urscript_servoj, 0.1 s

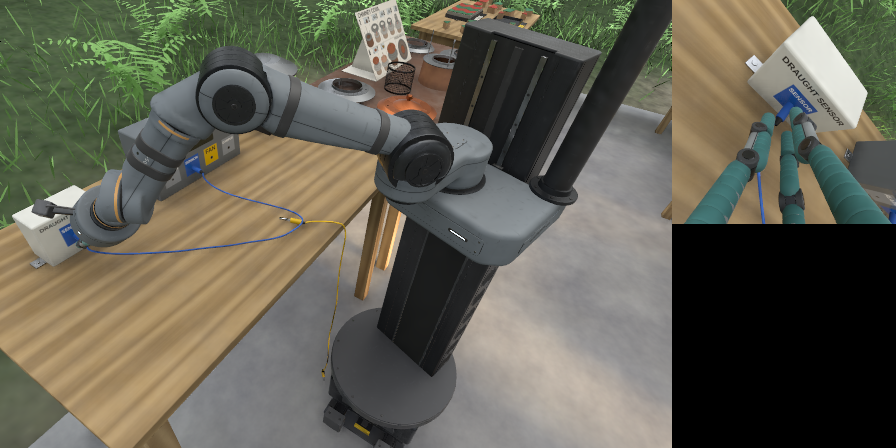R joints -2 34 63 81 97 -35 43, 648 -432 891, 19 -71 -68, 19 -65 73, 22. Torso joints 780. Base. Camera 701 308 1477, -55 -51 -66, -73 68 8
servoj([-0.0432, 0.5955, 1.0932, 1.4058, 1.6892, -0.6070, 0.7535])
rq_move(211)
set_torso([0.780])
set_base([0.000, 0.000, 0.0000])

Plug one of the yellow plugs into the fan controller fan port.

servoj([-0.1119, 0.6544, 0.9780, 1.5502, 1.6754, -0.6047, 0.7840])
set_base([0.000, 0.000, -0.0001])
